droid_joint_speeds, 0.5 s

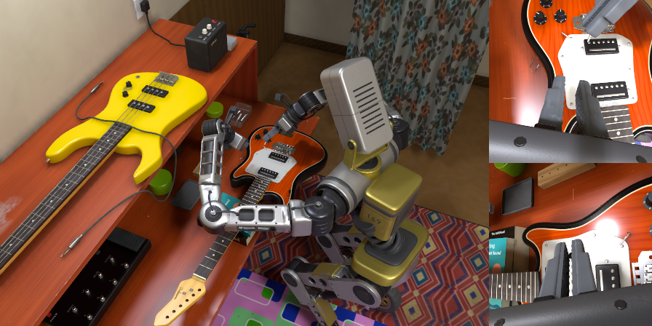R joints 80 40 -68 125 -114 70 -111, 436 -18 156, 47 52 -71, 37 -85 -38, 5. L joints 88 44 -68 96 -65 79 -38, 459 88 193, -1 -63 -77, -100 3 -1, 14. Torso joints 220. Base. Camera -360 962 1368, 47 -50 -73, -75 -66 -3

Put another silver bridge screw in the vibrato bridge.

[0.13, -0.01, -0.25, 0.14, 0.04, 0.60, 0.14, 1.00, 0.05, 0.03, 0.04, -0.05, 0.06, 0.09, -0.03, 0.88, 0.000, 0.000, 0.000, 0.000]
